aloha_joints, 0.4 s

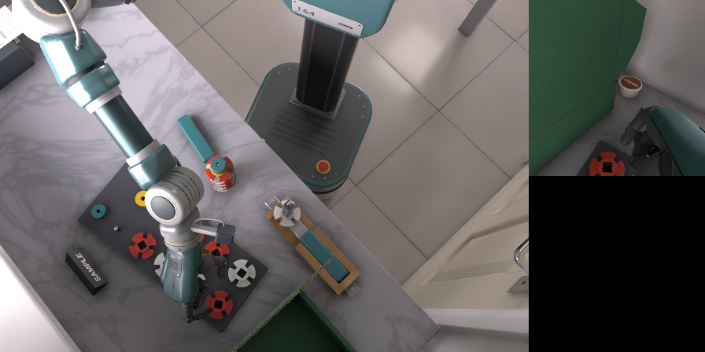R joints 110 29 -125 98 -121 31 -72, 624 23 70, 2 48 -88, 100 -7 -1, 33, tips 15 14 110, 15 80 111, 6 44 74, -9 40 66, -21 39 59. Torso joints 635. Camera 609 119 981, -23 -11 -97, -40 92 -1
[1.912, 0.503, -2.190, 1.714, -2.118, 0.540, -1.258, 0.35, 0.015, 0.014, 0.110, 0.015, 0.080, 0.111, 0.006, 0.044, 0.074, -0.009, 0.040, 0.066, -0.021, 0.039, 0.059, 0.635]

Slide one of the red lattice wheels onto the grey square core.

[1.811, 0.450, -2.173, 1.576, -2.052, 0.496, -1.455, 0.35, 0.015, 0.013, 0.110, 0.015, 0.080, 0.111, 0.006, 0.044, 0.074, -0.009, 0.040, 0.066, -0.021, 0.039, 0.059, 0.635]
